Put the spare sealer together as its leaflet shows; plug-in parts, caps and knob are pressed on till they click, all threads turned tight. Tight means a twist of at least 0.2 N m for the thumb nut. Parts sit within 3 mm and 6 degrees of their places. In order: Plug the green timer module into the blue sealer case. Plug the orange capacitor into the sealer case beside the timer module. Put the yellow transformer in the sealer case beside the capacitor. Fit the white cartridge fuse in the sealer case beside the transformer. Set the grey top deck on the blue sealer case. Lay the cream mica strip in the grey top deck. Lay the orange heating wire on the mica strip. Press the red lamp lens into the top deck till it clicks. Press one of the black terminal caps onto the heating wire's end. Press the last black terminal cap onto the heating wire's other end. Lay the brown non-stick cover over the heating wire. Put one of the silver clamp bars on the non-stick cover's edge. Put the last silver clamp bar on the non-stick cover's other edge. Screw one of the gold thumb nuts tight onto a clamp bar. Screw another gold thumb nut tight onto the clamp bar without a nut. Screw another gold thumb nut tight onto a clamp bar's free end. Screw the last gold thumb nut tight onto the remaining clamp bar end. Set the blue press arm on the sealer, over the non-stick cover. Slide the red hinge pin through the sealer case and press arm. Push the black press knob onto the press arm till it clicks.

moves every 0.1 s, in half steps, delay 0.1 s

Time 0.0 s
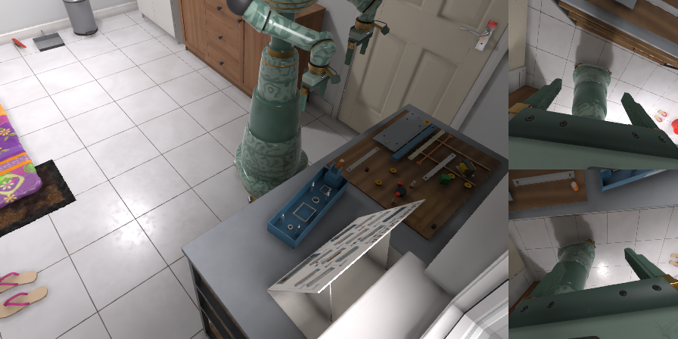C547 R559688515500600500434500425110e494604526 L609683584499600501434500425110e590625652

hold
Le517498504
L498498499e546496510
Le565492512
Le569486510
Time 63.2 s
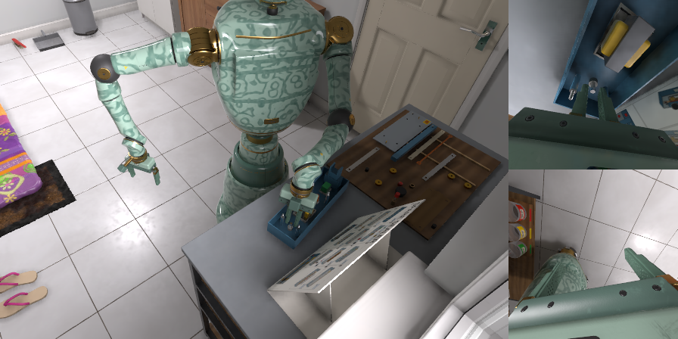C547 R395781496500600500406500534110e385654505 L541738418490597478591501459019e586691492

L579462558502482504500
L596464572506468505500e578532554
L600470577511454509500
L597476577511444512500
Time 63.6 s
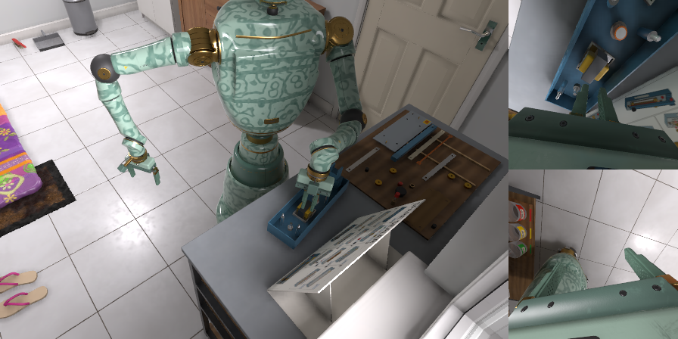C547 R395781496500600500406500534110e385654505 L558730431490597478597505476019e602698503

L594482575511438512500
L588486572512436510500
L582490570512436510500
L579494568511434512500e567490563
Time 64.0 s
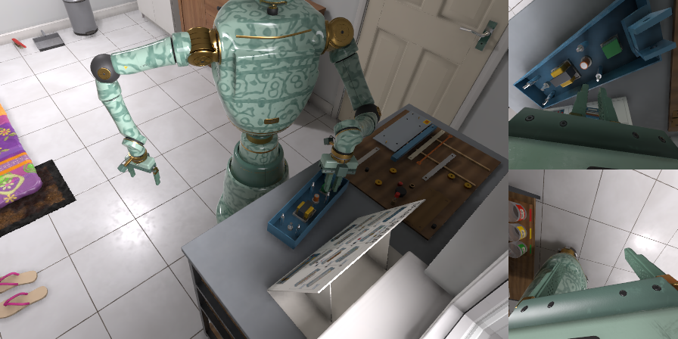C547 R395781496500600500406500534110e385654505 L577726447491598480597513522019e619698516

L576496568511432512500e562486566
L572498567512432510500e560480565
L567500563512436510500e556474564
L564502561511436509500e552474566
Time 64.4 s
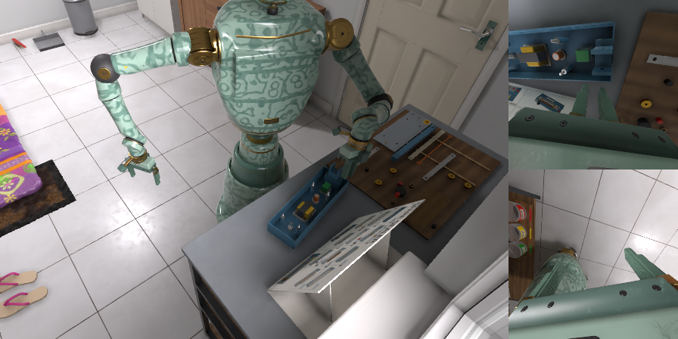C547 R395781496500600500406500534110e385654505 L593725461492598483574517566019e632694531

L564502561509434508500e548470568
L561502561511434509494e544466570
L563502562510432510500e541460573
L561502561509432508500e538456573
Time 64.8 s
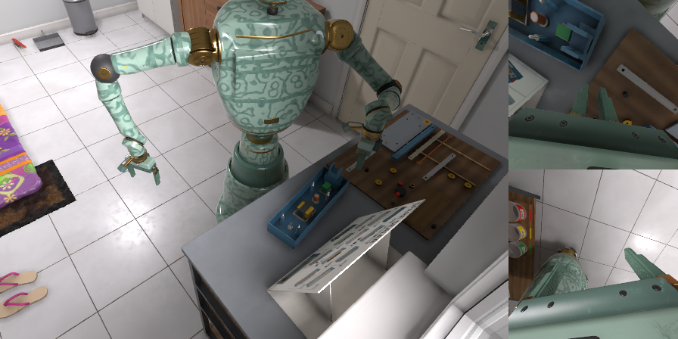C547 R395781496500600500406500534110e385654505 L606725474493599486533515593019e641687546

L558502558508436506500e534452569
L557504557508438506500e528448567
L555504556508438506500e525442564
L558504558508436506500e523432563
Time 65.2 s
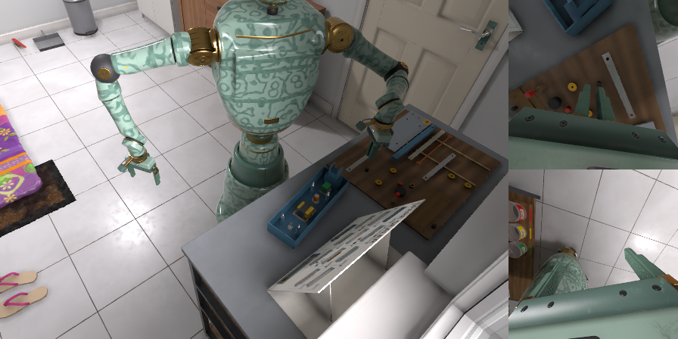C547 R395781496500600500406500534110e385654505 L619726486494599489484510598013e647676562

L559504561509434505500e519430565
L557502560507434504500e503454562
L555502559507436504500e486488564
L557504560507438504500
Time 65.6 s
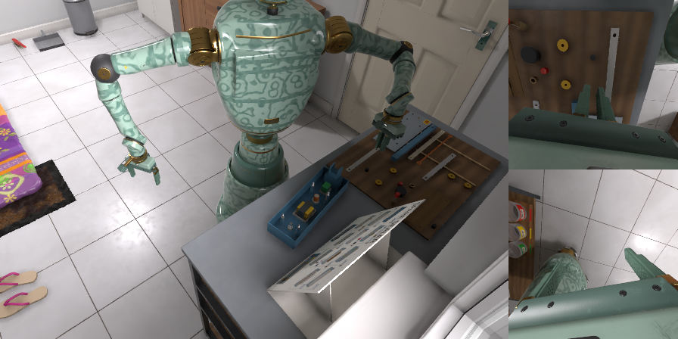C547 R395781496500600500406500534110e385654505 L631726499496600491439504579013e648667576

L560504562506436502500
L560504565506436502500
L563506568509434502500e464520553
L567506570509432502500e462524546
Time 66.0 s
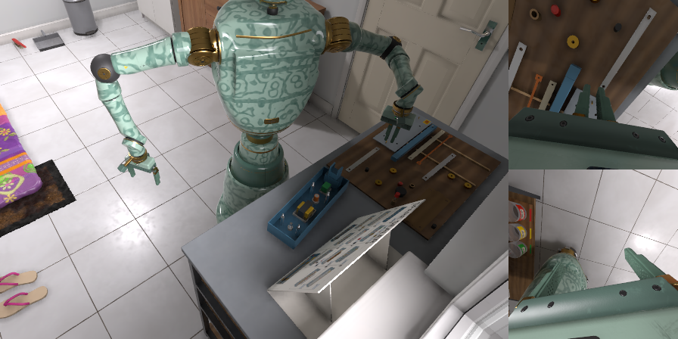C547 R395781496500600500406500534110e385654505 L644727512497600493409500541013e640671589

L567506573507432501500
L570506576507434501500
L568506574506436499500
L572508580506436499500
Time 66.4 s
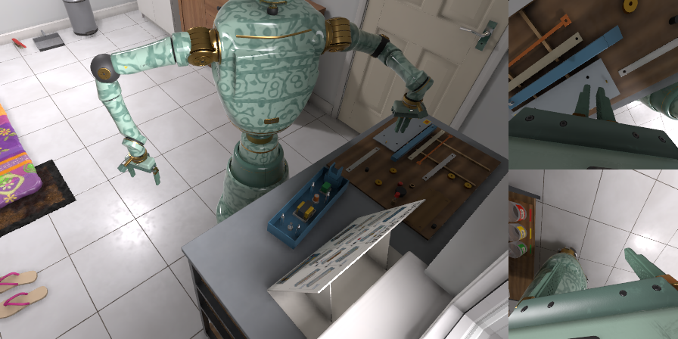C547 R395781496500600500406500534110e385654505 L659727527498600497400498492013e634673598

L580508589506436499500
L586510594506438499500e480508518
L592512599504438498500
L589512596503452500500
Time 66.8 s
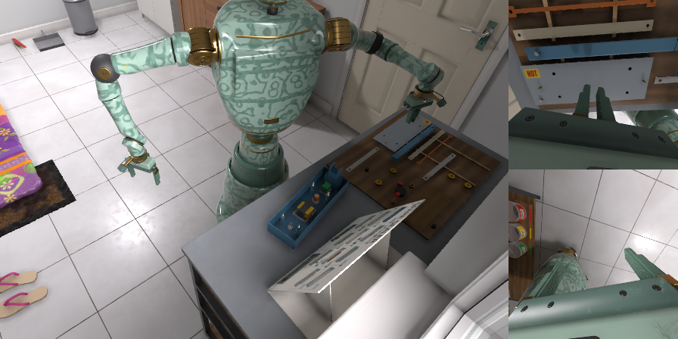C547 R395781496500600500406500534110e385654505 L677729546500600499415499447013e630673602

L583514594503474500500
L570516578503490500500
L545518552
L524516530501500498500
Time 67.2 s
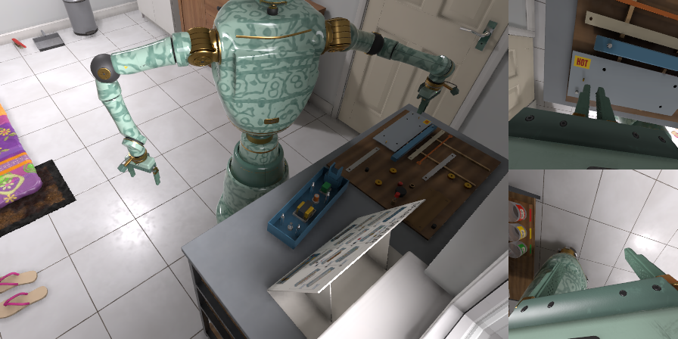C547 R395781496500600500406500534110e385654505 L693731564499600500426500432013e631674600

hold
hold
hold
hold
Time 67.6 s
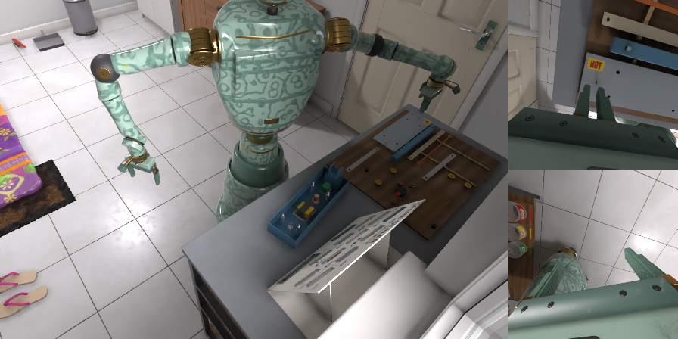C547 R395781496500600500406500534110e385654505 L695733566500600500426500432013e631674600

hold
L500502500
hold
hold
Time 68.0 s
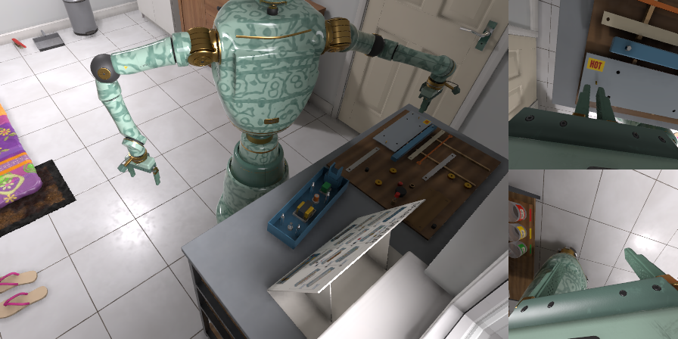C547 R395781496500600500406500534110e385654505 L695733566500600501426501432013e631675600

hold
L494506495
L492512491500502503500
L495514493
L500516497
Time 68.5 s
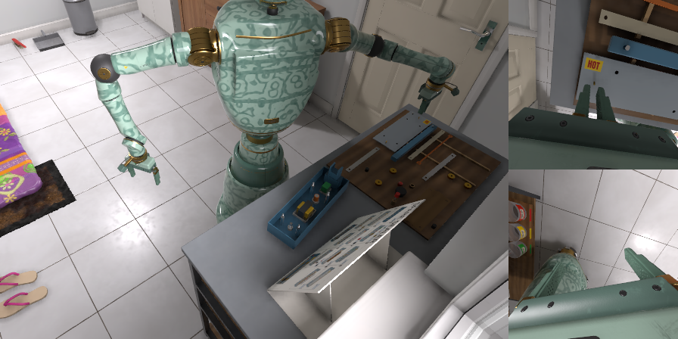C547 R395781496500600500406500534110e385654505 L694735565499600501426500433013e631675599

L500528500
L500536500
L499530502
L499520502
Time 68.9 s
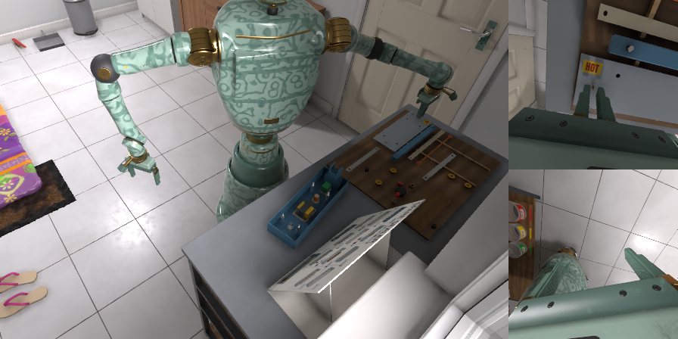C547 R395781496500600500406500534110e385654505 L694741565499600501426500433013e631678597

hold
L500502500
Le497506497
L500500500500500500487
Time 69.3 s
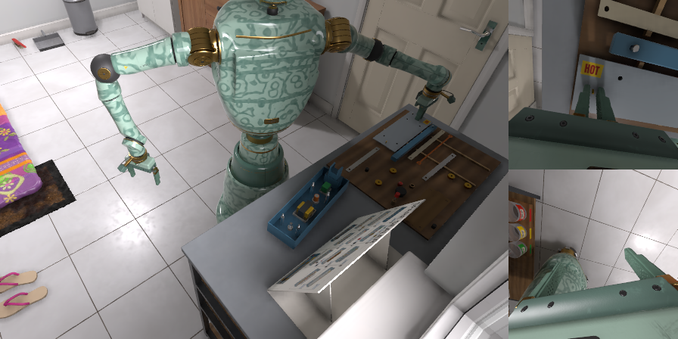C547 R395781496500600500406500534110e385654505 L694743565499600501426500433013e630679597

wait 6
L500498500
hold
hold
L502498501e494514495
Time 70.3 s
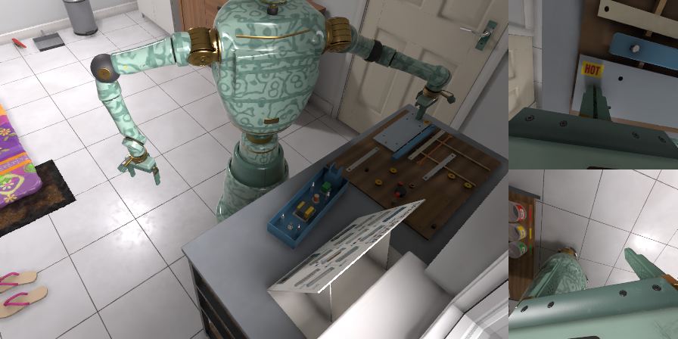C547 R395781496500600500406500534110e385654505 L694743565499600501426500433003e630679597

Le486538483
Le481552469
Le476568457
Le480560452
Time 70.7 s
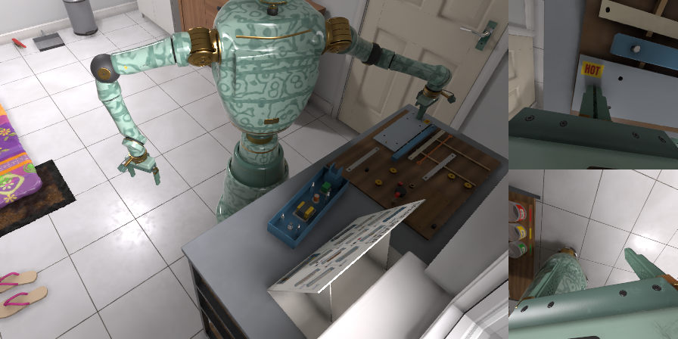C547 R395781496500600500406500534110e385654505 L694743565499600500426500433003e628687592

L499500502e480560445
Le485550443
L498492499
L497480500
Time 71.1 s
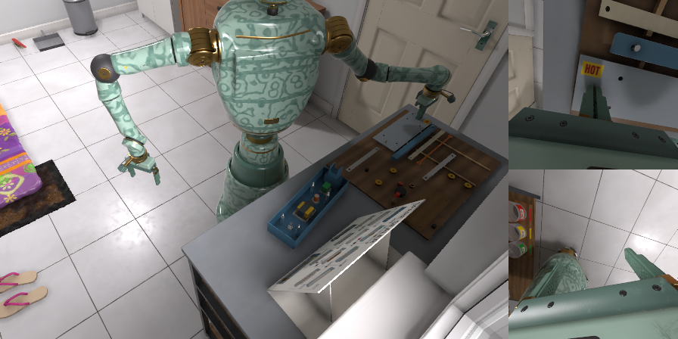C547 R395781496500600500406500534110e385654505 L694743565499600500425500433003e625697582

L488470493500500500500
L472466480
L446462458
L423458439499498502500e481480554
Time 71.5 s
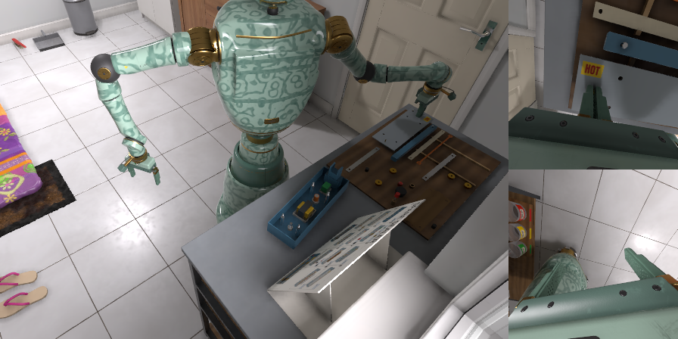C547 R395781496500600500406500534110e385654505 L690736562500600501426501433003e622697586

L410458426e492462563
L407462421496498505500e503460547
L407462415496496505500e516460528
L405462411e530458514
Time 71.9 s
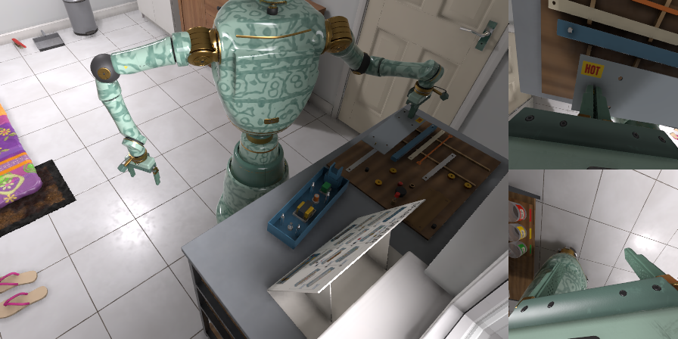C547 R395781496500600500406500534110e385654506 L671728546501600501427502432003e622690596

L400464410499496504500e543454502
L399468409498496506500e553452486
L402470411496496505500e558454470
L403472413496496505500e564454454
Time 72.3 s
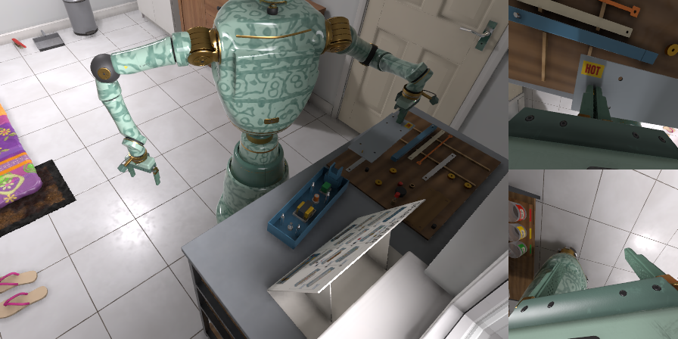C547 R395781496500600500406500534110e385654505 L651721527500600502429501430003e633680593

L400476410496496505500e570448433
L399480409496496505500e572444412
L411484422496496505500e559450409
L435488444e540456427
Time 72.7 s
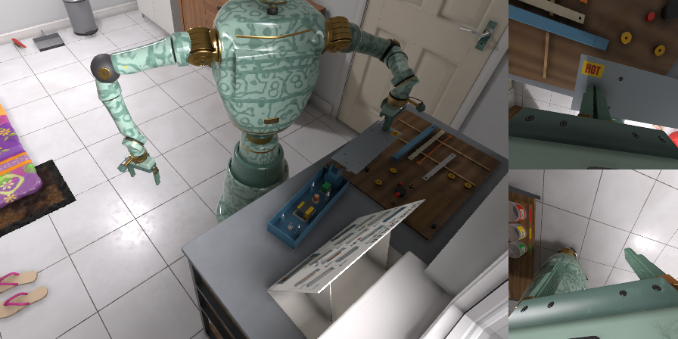C547 R395781496500600500406500534110e385654505 L630717509500600501431501427003e648667576

L449492455496498505500e526466436
L452494458497496503500e512504438
L445496450497496503500e492558431
L430496437497496503500e480578408
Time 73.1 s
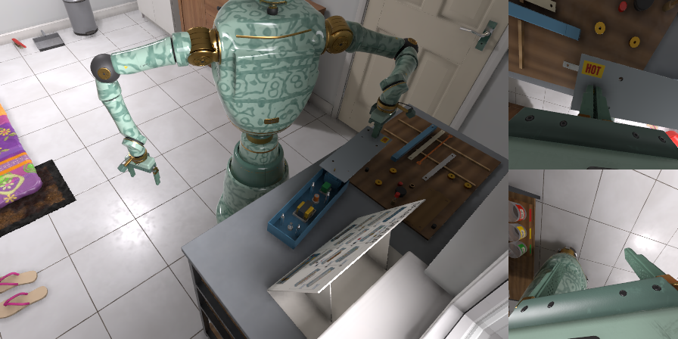C547 R395781496500600500406500534110e385654505 L619715499499600501433500425003e651668561

L418496427e473570387
L410498418497498503500e465556376
L403500413497496503500e459534370
L400502410e456512374
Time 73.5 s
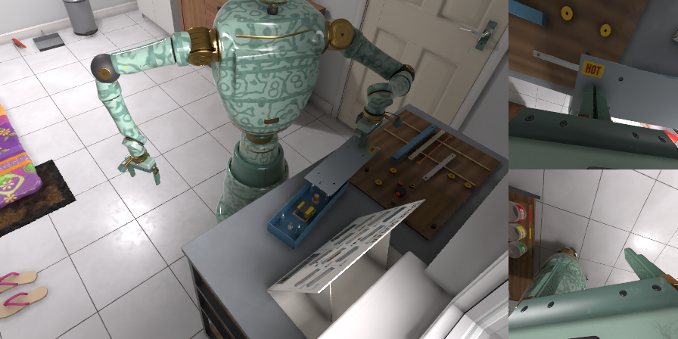C547 R395781496500600500406500534110e385654505 L602716483499600501435500424003e644680534

L400506410e447506379
L405510414496498505500e436512398
L411514422496496505500e438508415
L432522441e446510443
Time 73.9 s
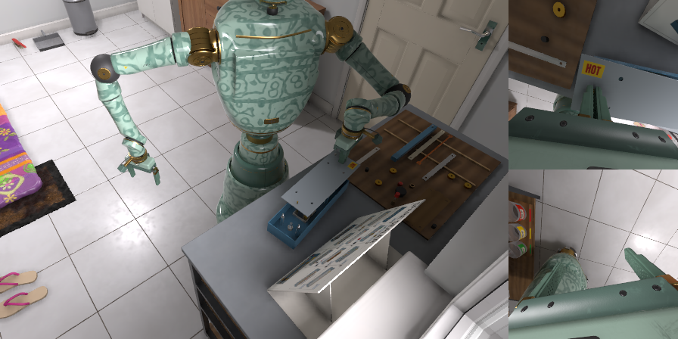C547 R395781496500600500406500534110e385654505 L581718464499600501436500423003e630680509

L457530464
L479538485
L496538499
L503524503
